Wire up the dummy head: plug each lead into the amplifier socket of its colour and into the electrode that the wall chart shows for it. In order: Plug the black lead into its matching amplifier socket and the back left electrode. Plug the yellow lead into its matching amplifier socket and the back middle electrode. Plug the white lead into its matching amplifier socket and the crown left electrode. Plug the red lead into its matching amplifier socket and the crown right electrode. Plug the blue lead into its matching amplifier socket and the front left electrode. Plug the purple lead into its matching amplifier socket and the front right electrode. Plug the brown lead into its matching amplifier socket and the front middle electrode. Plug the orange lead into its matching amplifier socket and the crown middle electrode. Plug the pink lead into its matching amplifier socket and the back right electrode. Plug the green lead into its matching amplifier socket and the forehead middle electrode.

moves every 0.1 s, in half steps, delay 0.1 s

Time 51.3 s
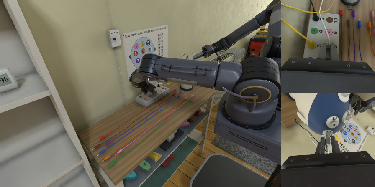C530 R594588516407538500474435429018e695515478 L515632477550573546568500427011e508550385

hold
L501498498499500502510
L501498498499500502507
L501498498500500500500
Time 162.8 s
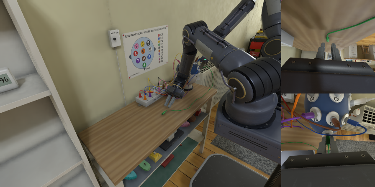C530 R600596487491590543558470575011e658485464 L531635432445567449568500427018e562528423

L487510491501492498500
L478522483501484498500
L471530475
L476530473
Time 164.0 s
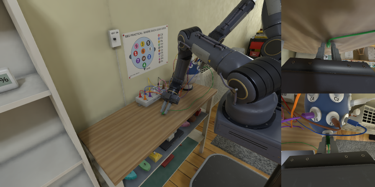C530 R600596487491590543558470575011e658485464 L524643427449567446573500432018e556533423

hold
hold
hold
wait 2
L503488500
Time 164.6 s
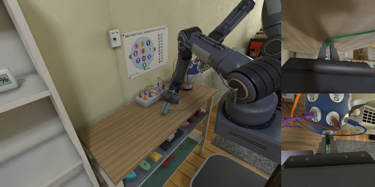C530 R600596487491590543558470575011e658485464 L524643427449567446573500432011e556534423

L505476504501498498500
L506462511507496498500
L507452517513494498500
L506446524518490497500
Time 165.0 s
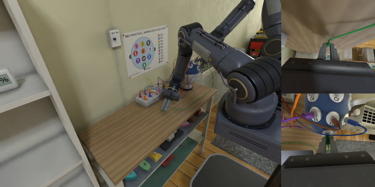C530 R600596487491590543558470575011e658485464 L525637429451569447575502433011e556529421

L505446528524486497500
L504450532528484495500
L501450535532484494500
L500450537532482494500
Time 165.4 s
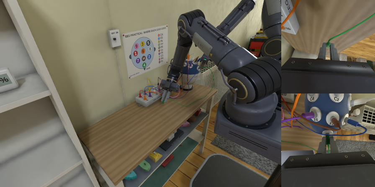C530 R600596487491590543558470575011e658485464 L526626436458580457581511443011e554517416

L498452538532482494500
L497452540532482494500
L497452540531482495500
L497452540531482495500
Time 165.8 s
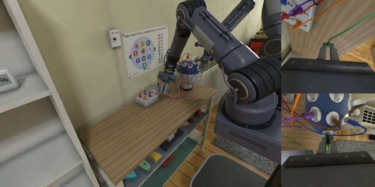C530 R600596487491590543558470575011e658485464 L525615445467590472589520458011e551506408

L497454540532484494500
L494458543534484495500
L493466544532482496500
L488474548531482495500
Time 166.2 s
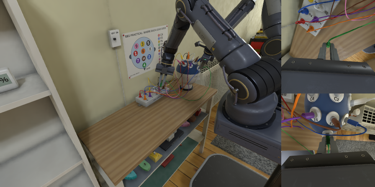C530 R600596487491590543558470575011e658485464 L524606454473596491594524476011e548499400

L485482551532482494500
L481492555532482494500
L480500557534484495500
L478504558534484495500
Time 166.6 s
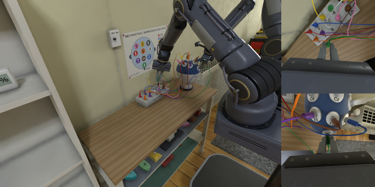C530 R600596487491590543558470575011e658485464 L520603466477597510597523494011e546499398

L477506557534482495500
L478510555532482494500
L481514555532484494500
L484518552534484495500
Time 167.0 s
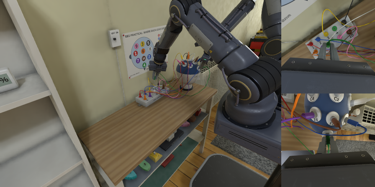C530 R600596487491590543558470575011e658485464 L516605479479593531598518513011e543503400

L489524546532482496500
L497530540534482495500
L504536532534484495500
L509544524530484497500
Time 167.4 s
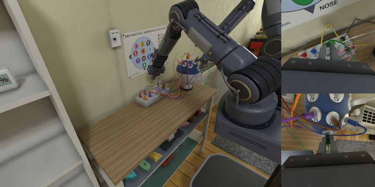C530 R600596487491590543558470575011e658485464 L514611490477584550595509529011e543508404

L513546519524486497500
L511546512518490497500
L508546507513494498500
L504534501
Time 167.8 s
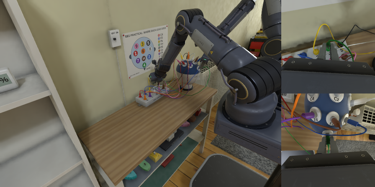C530 R600596487491590543558470575011e658485464 L516622494474575561592501538011e551515413

L501522498
hold
L500502497
hold
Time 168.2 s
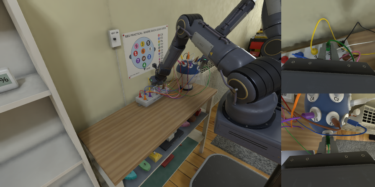C530 R600596487491590543558470575011e658485464 L516626494474574562592500539011e553519416

hold
L501502498502500501500
L504506498
L503512497
L500514497
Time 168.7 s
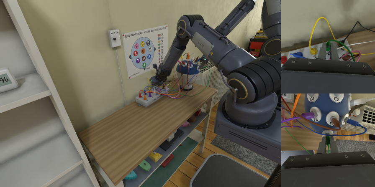C530 R600596487491590543558470575011e658485464 L516627494474574562592500539011e554520417

L500512497
L501510498
hold
hold
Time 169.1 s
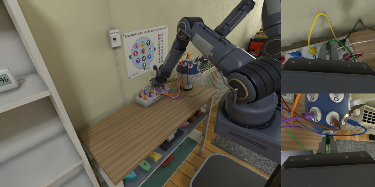C530 R600596487491590543558470575011e658485464 L516630494474574562592500539011e554522418

hold
L500506497
L500512497
L501516496
L501516496
L501520496
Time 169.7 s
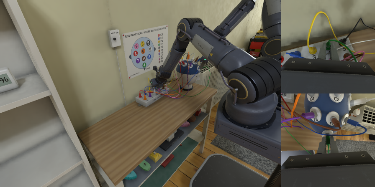C530 R600596487491590543558470575011e658485464 L516631494474574562592500539011e554523419

L501522496
hold
hold
L501504496
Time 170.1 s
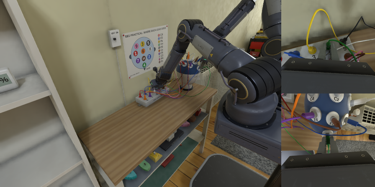C530 R600596487491590543558470575011e658486464 L516632494473573563592500539011e555525419

L501498496
L501496496
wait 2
R501496496500500500510 L501496496500500500510
R501496496500500500507 L501496496500500500507
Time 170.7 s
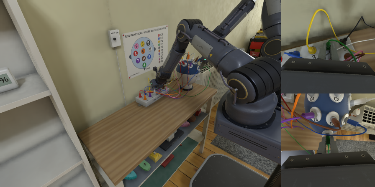C530 R600596487491590543558470575011e658485464 L516632494474574562592500539011e554524419

hold
hold
R500498497
hold
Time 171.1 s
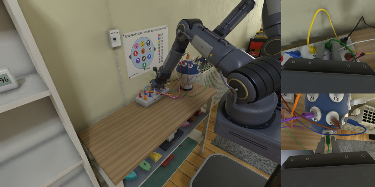C530 R600596487491590543558470575018e658485463 L516632494474574562592500539019e554524419

hold
hold
R502494494 L503492497
R504486490 L505482491
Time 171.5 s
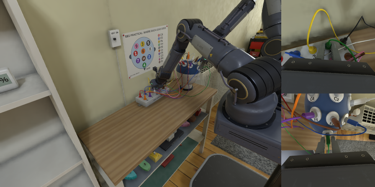C530 R600596487491590543558470575018e658485464 L516632494474574562592500539017e554524419

R506474481 L507462482
R509462471 L508442475500498500500
R507456464497504500500 L508428475
R502456462494508500500 L504418483498498499500
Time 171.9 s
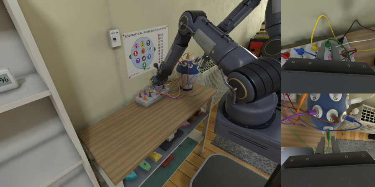C530 R601590482491590543559470575018e661482459 L518623490473574562592500539018e556516416

R491464458492512501500 L497412495497496497500
R478472455487514499500 L492408506497494497500
R469480454486518498500 L488408514498494499500
R463486457484520500500 L487412518498496499500
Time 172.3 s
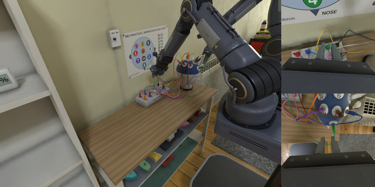C530 R598582473495593536566476571018e663479453 L517603490472575560591500542018e555503407

R465488467483520498500 L487420515497496497500e479476466
R476488482483520498500 L493440505496494499500e487482475
R493486499484520500500 L501466493497494500500e501486487
R515482519484520500500 L510498479498494499500e514490499
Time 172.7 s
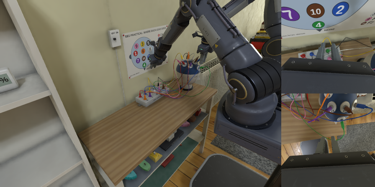C530 R592580468501597525576483563018e658481457 L515588493471577557589500546018e552497400

R531478535484518500500 L519530466497494497500
R541476547484518500500 L525554453497496497500
R549478553484518500500 L526570443497494497500
R554480557487518499500 L525574437497492497500
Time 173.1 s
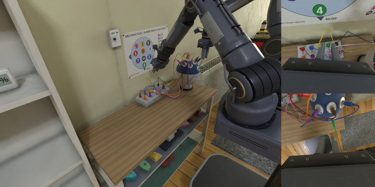C530 R599575476504599513584490553018e664480455 L519597485470579554587499549018e557495401

R555486559487516499500 L518568434496492499500
R555494559487516499500 L505560430494490498500
R554502557490514499500 L487544427495490496500
R552512556490514499500 L469528426495490496500
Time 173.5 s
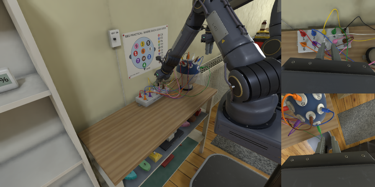C530 R611573489504600502590495543018e670480454 L522611471468581549584499555018e566498406

R552520556489514498500 L451514420494490498500
R550524555489514498500e509526535 L438500422494490498500
R552526556490514499500e512528537 L429490420495490496500
R552528553490514499500 L428486421495490496500
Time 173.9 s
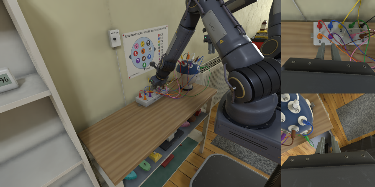C530 R622578502505600492594498533018e672484459 L510613454466583544579500561018e558496402

R551528555490514499500 L423484417494490498500
R547524552493512499500 L428486421494492498500
R543520548493510499500 L436486428497492497500
R538516544 L443486432497494497500
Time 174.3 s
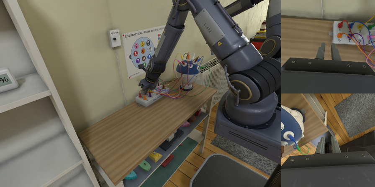C530 R633584515504599485597500524018e674490467 L494610437466586538575500567018e543492388

R528510535498502499500 L459490446
R518504521500502500500 L473494464
R509500511 L489496482
L498498493
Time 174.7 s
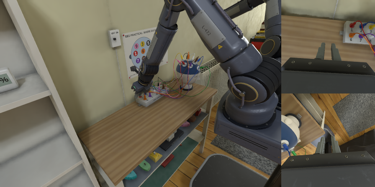C530 R638586521504598483598500522018e675495472 L486609428466586537574500568018e534491376

hold
hold
L500498497
hold
hold
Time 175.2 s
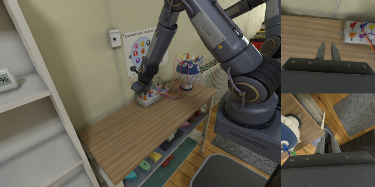C530 R638586522504598483598500522018e675495472 L486608427466586537574500568018e534491375

hold
hold
hold
hold
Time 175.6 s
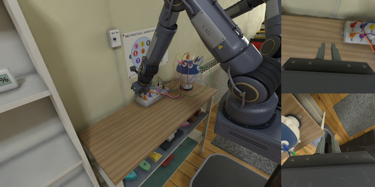C530 R638586522504598483598500522018e675495472 L486608427466586537574500568018e534491375

hold
hold
hold
hold
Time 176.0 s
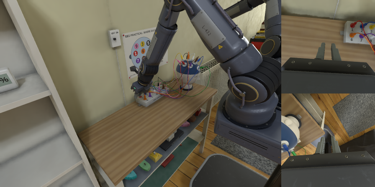C530 R638586522504598483598500522018e675495472 L486608427466586537574500568018e534491375

done
